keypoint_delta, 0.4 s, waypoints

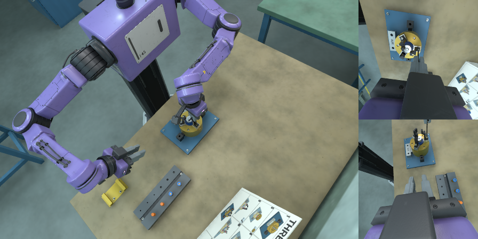R -255 706 213, 47 71 53, 75 0 -67, 20. L -50 727 347, 1 100 0, 70 0 -72, 3. Base. Camera 898, -14 90 42, 99 15 0

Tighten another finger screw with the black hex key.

R500500500501501499500501499 L500497499497499505501499496 B500500500
